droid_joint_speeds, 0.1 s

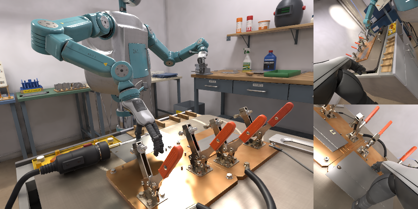R joints 13 79 -38 99 45 -48 64, 395 -508 860, -14 8 -99, 85 -50 -16, 96, tips 15 14 127, 22 127 111, 5 125 114. L joints 24 49 -7 102 93 -86 -55, 424 284 1007, 4 -17 -98, -24 96 -18, 96, tips 15 12 123, 21 -106 124, 4 -106 125. Torso joints 373. Base. Camera 670 -1003 1119, -40 88 -24, 92 40 -6

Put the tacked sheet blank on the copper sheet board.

[0.35, -0.44, -0.01, -0.69, 0.16, 0.00, -0.65, 0.15, 0.000, 0.000, 0.000, 0.000, 0.000, 0.000, 0.000, 0.000, 0.000, -0.01, 0.00, 0.00, 0.01, 0.00, 0.00, 0.00, 0.00, 0.000, 0.000, 0.000, 0.000, 0.000, 0.000, 0.000, 0.000, 0.000, 0.000, 0.000, 0.000, 0.00]
